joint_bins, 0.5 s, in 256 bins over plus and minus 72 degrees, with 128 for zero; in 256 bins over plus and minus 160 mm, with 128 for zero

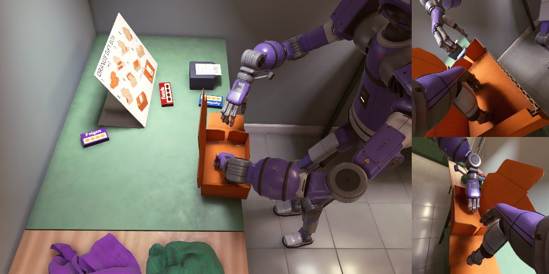R joints 40 37 -30 111 57 -62 -9, 455 -88 902, 2 19 -98, 67 72 15, 83, tips 15 -3 124, 21 96 125, 4 96 125, -13 96 121. L joints 73 34 -71 66 102 -55 -89, 535 118 818, 22 -5 -97, 16 99 -1, 61, tips 15 -8 124, 20 -84 125, 4 -85 125, -12 -85 122. Torso joints 479. Base. Camera 729 719 1773, -13 -63 -77, -99 12 6

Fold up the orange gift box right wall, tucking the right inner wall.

101 136 148 143 124 139 157 220 128 128 128 128 128 128 128 128 128 128 128 128 128 128 128 128 128 128 128 158 128 127 128 129 128 128 128 128 128 128 128 128 128 128 128 128
